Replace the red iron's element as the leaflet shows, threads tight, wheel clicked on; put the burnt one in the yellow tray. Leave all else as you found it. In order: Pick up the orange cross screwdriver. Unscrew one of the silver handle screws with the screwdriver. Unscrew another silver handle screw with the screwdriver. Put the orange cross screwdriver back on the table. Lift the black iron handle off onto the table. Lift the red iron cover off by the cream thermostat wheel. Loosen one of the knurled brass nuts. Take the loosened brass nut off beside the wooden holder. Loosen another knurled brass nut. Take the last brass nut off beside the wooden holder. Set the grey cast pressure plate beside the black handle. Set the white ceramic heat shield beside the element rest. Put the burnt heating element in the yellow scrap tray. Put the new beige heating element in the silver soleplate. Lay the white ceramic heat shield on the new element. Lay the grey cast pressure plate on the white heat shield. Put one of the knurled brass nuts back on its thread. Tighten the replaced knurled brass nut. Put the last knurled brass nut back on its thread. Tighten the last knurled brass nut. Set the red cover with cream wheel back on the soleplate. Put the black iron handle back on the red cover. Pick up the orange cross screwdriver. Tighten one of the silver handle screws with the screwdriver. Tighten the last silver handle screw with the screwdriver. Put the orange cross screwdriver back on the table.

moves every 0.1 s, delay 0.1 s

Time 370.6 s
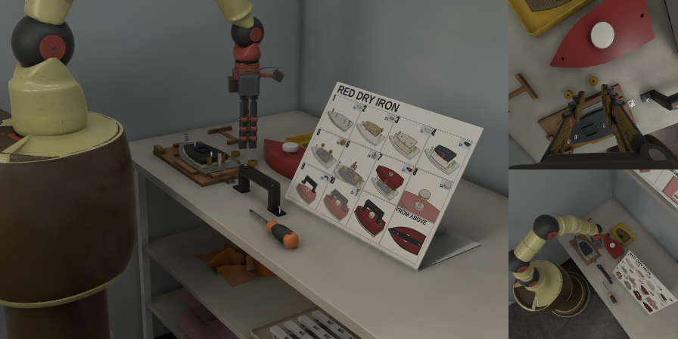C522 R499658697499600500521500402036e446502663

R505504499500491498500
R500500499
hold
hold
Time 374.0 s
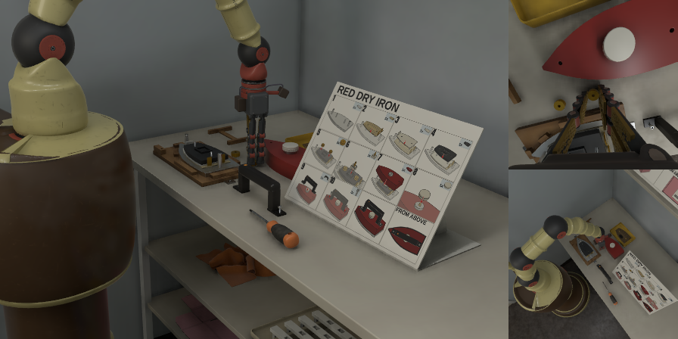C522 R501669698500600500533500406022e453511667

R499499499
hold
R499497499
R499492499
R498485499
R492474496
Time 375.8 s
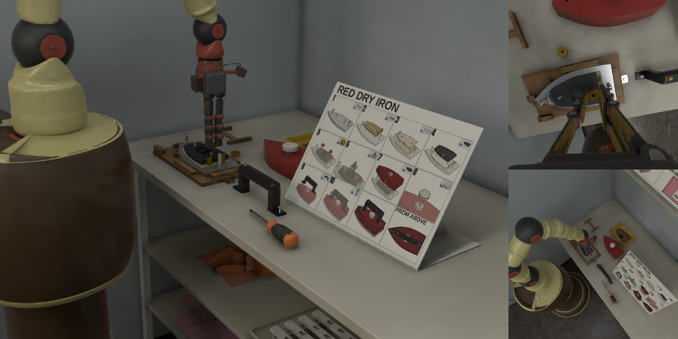C522 R475653687500600500538500408022e431493656

hold
hold
hold
hold
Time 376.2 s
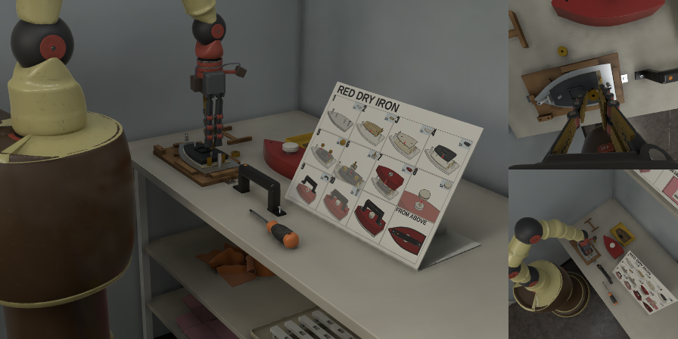C522 R474653687500600500538500408022e431493656

R500499499
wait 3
R500500500
R500503500
R500505500
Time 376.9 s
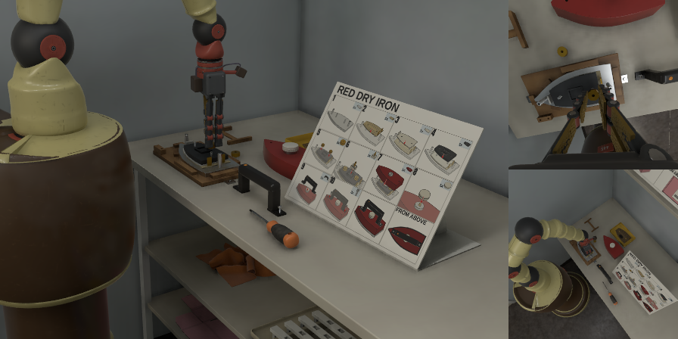C522 R475654687500600500538500408022e432493656

R500505500
R499504499
R499502499
R499500499
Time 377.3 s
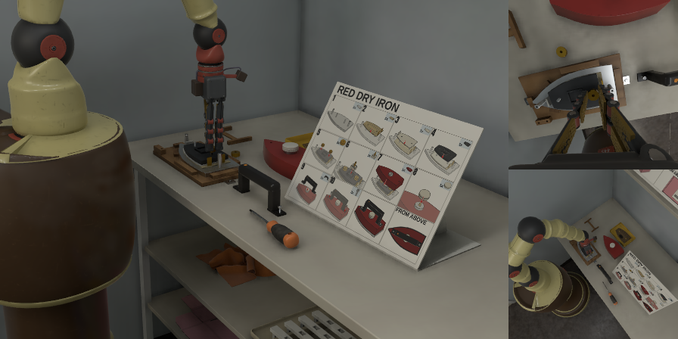C522 R475656687500600500538500408022e433495658

hold
hold
R500502499
R500504499500504500500
R500503499500523500500
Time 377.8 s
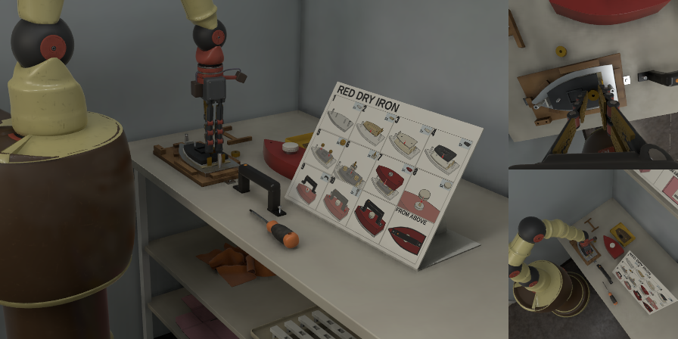C522 R475657687500600500538500408022e434496658

R499500499500543499500
R499500499500553499500
R500500500501555500500
R500500500501555501500
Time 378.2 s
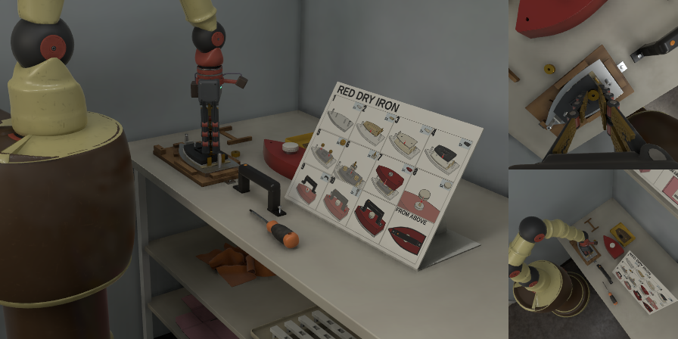C522 R475658687501600500475500403022e434496658

R500500500501556500500
R500499500501556500500
R500499500501555500500
R500499500501555500500
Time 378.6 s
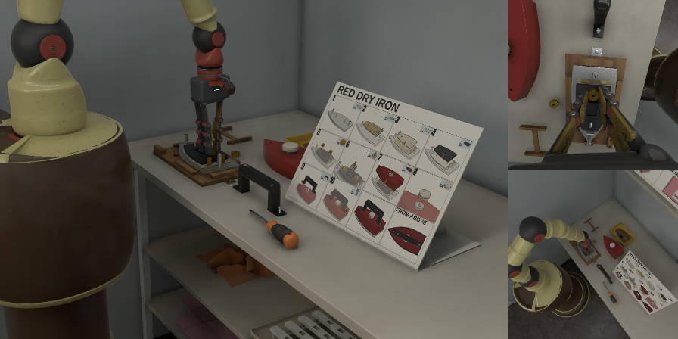C522 R475658687500600500412500453022e434496658

R500499501501555500500
R500499501501555500500
R501499501501555500500
R501499500501555500500
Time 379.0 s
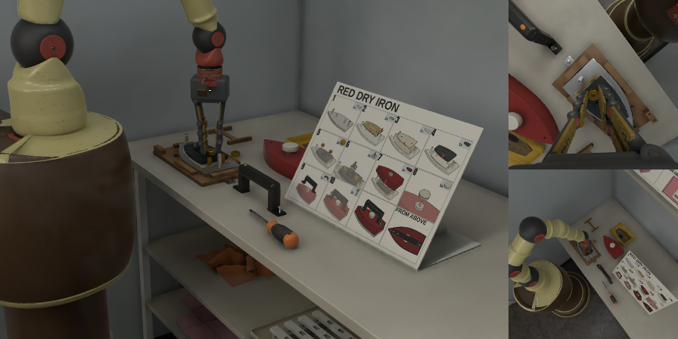C522 R474658687500600500403500523022e434496659

R501499500501556500500
R501499500501556500500
R501499500501555500500
R501499500501555500500
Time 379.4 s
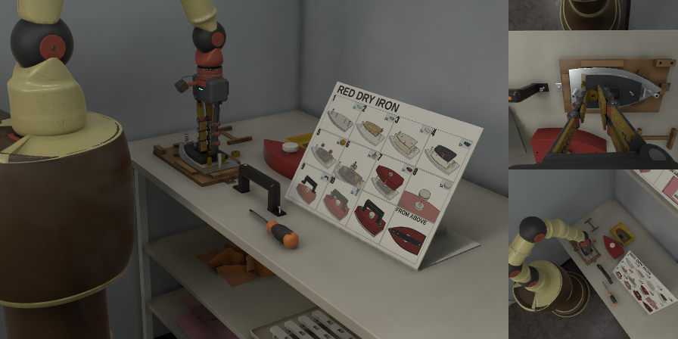C522 R474658687500600500451500587022e434496659

R502499500501555500500
R502499500501555499500
R502499499501555499500
R502498499501555500500
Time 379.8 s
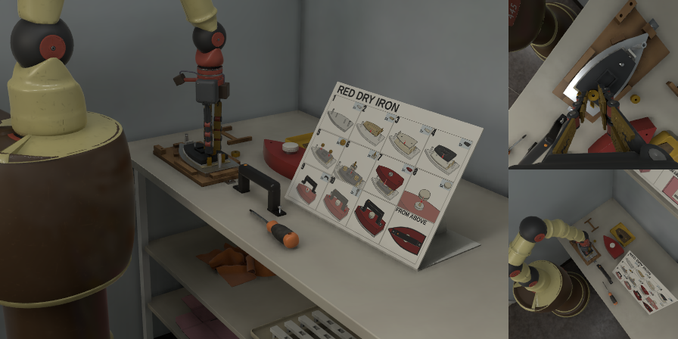C522 R474658687500600500531500595022e435496659

R501498499501555500500
R501498499500555499500
R501498499500555500500
R501498498500555500500
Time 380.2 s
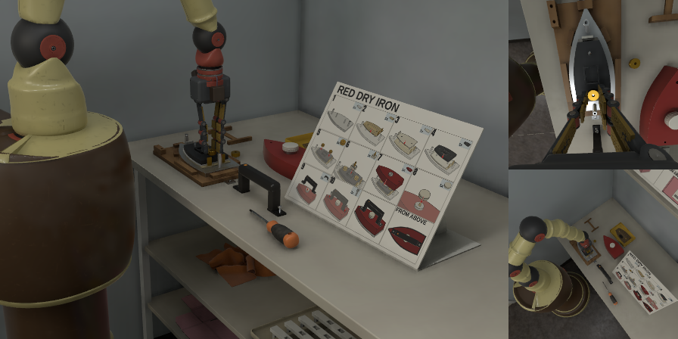C522 R474658688500600500595500532022e435496659

R501498498500555500510
R500498498500555500508
R500498498500547500500
R500498499500509500500
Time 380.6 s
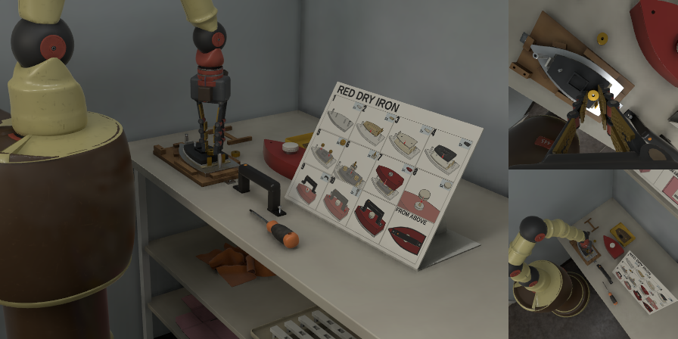C522 R475658688500600500592500461022e435496659

R500498499500468500500
R500498499500449500500
R499499499500445499500
R499499499500445499500
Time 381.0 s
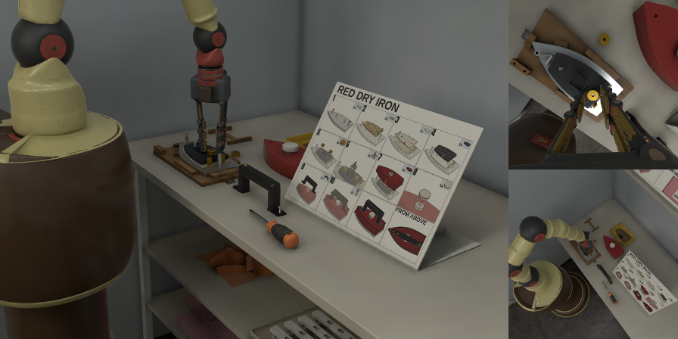C522 R475658687500600500599500485030e435496659

R499498498499445500500
R500498499499445500500
R500499499500445500500
R500499499500446500500
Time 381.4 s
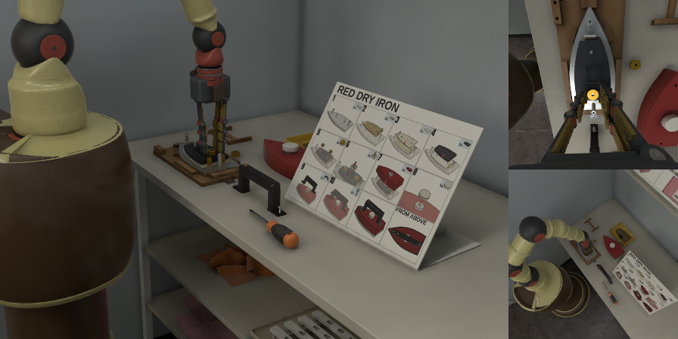C522 R475658687500600500577500563030e434496659

R499499499500446500500
R499498499500445500500
R500498499500445500500
R500499499500446499500
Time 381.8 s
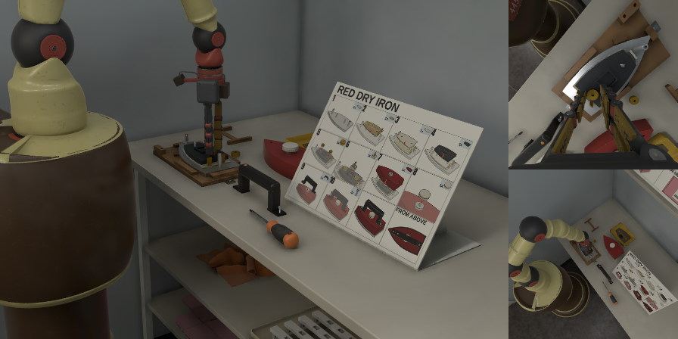C522 R474658687500600500495500600030e434496659

R500499499500446499500
R499499499499445500500
R500498499499445500500
R500499499500445500500
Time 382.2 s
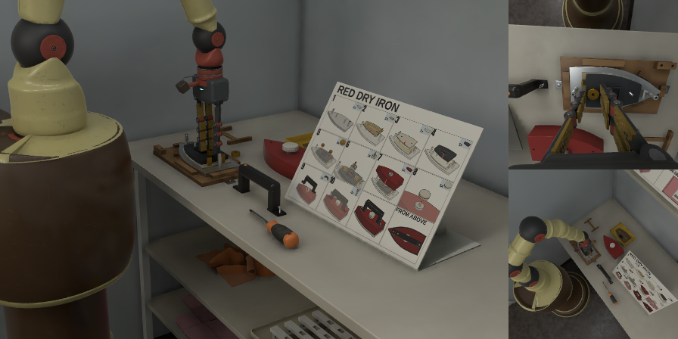C522 R475658687500600500431500572030e434496659

R500498499500446500500
R499498499500446500500
R499499499500445499500
R500499499500445499500
